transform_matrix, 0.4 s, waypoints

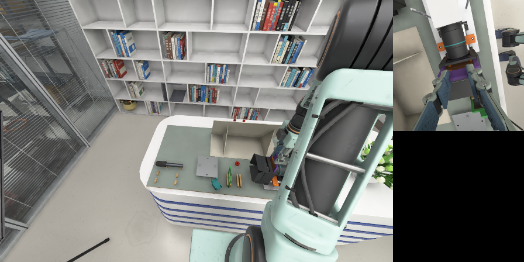R 429 -181 220, 2 -1 -100, -100 0 -2, 31. Base. Camera 0 144 787, 69 7 -72, 11 -99 0
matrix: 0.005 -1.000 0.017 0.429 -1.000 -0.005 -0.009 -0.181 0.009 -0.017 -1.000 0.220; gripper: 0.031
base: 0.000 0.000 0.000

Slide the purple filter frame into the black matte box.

matrix: 0.005 -1.000 0.018 0.429 -1.000 -0.005 -0.009 -0.181 0.009 -0.018 -1.000 0.210; gripper: 0.019
